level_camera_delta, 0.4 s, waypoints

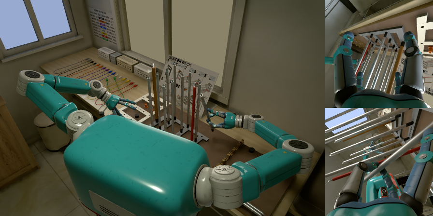R 206 735 869, -93 13 35, -27 43 -86, 5, tips 0 -9 123, 97 0 107, 0 10 123, -94 0 110. L -211 755 957, 74 66 -14, -56 72 41, 126, tips 0 73 123, 73 0 123, 0 -73 123, -73 0 123. Base. Camera 946, -2 61 80, 100 3 0

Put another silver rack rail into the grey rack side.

R501500554465527533495t500525480i495500504m500463467r509500507 L500500500t500500500i499500500m500500500r501500500 B500500500
